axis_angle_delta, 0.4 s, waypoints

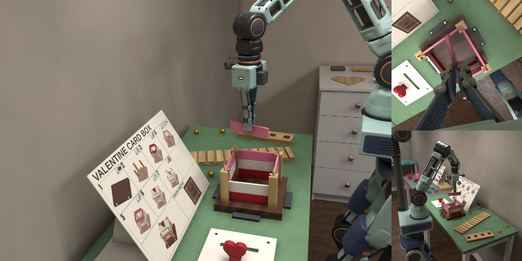R 403 270 1063, 0 0 -100, -19 -98 0, 5. Base. Camera 125 1183 1464, 41 -82 -40, -90 -42 -6

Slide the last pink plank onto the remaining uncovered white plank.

position: -2.3 7.7 -2.7; rotation: 0.00 -0.01 1.00 15.8; gripper: 0.0
base: 0.0 0.0 0.0
